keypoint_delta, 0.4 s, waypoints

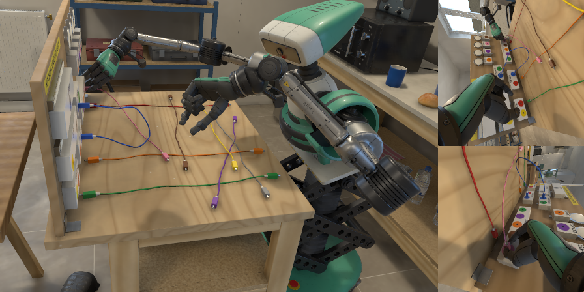R -389 506 1219, -72 66 -22, 30 1 -95, 3, tips 17 35 124, 16 62 126, 7 45 62, -10 43 56, -22 42 51. L -32 390 766, -58 71 -40, 57 0 -82, 18, tips 16 -24 125, 15 -70 125, 6 -43 74, -10 -40 66, -21 -39 60. Base. Camera 569, 4 50 87, 100 -9 0

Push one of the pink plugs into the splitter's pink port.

R551472506504510527510510496t498489501i499510499m500499509r500498507l501498506 L500500500t500500500i500500500m500501499r500500500l500500500 B500500500
